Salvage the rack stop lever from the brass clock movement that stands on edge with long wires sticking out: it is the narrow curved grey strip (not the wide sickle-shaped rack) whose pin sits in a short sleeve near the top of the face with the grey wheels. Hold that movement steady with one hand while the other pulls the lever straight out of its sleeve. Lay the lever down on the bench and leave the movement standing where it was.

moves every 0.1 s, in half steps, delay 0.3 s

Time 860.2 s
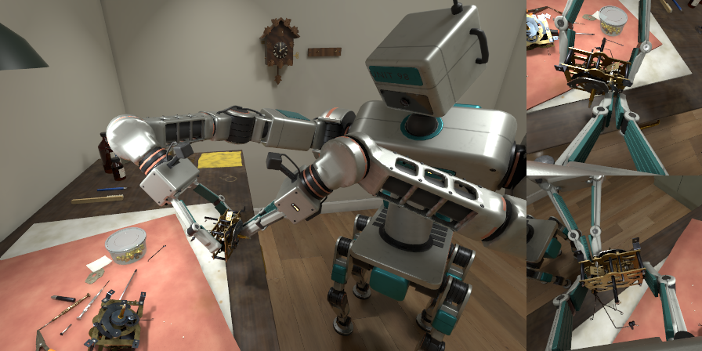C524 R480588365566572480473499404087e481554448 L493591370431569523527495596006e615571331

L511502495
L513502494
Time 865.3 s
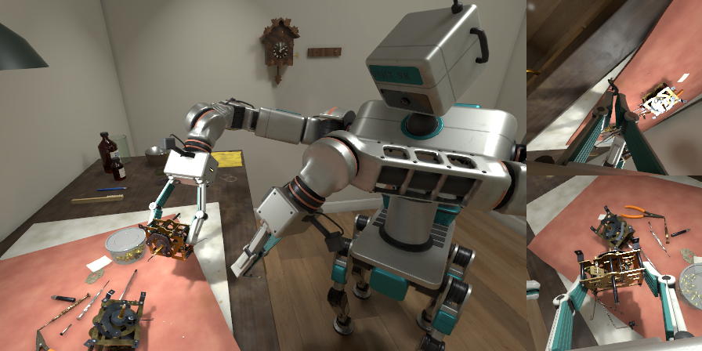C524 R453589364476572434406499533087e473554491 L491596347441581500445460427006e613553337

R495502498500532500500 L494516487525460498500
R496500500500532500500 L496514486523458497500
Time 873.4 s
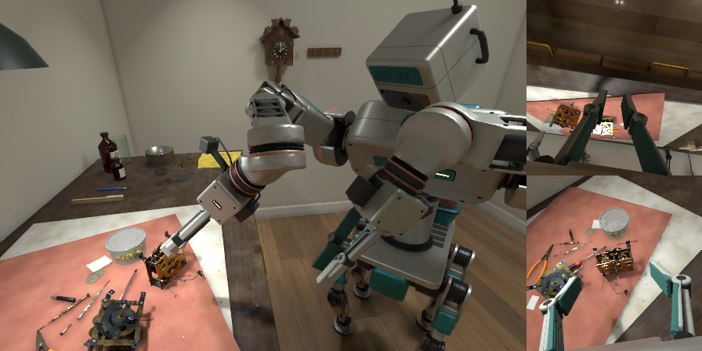C524 R465583358435572527537499593112e507535425 L527587335447584495507499400026e645539321

done
